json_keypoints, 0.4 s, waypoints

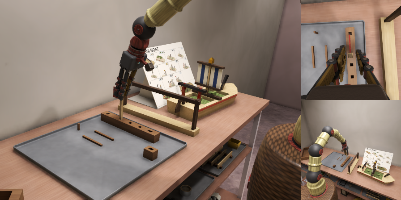R 740 -51 155, 31 -6 -95, -17 -98 0, 27. Camera 133 919 562, 42 -84 -35, -88 -47 8
{"arm": {"points": [703.7, -44.8, 269.5, 744.4, -28.5, 155.3, 736.4, -74.4, 155.4]}}

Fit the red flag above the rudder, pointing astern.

{"arm": {"points": [704.2, -44.6, 269.9, 742.7, -41.3, 155.8, 739.2, -61.0, 155.9]}}
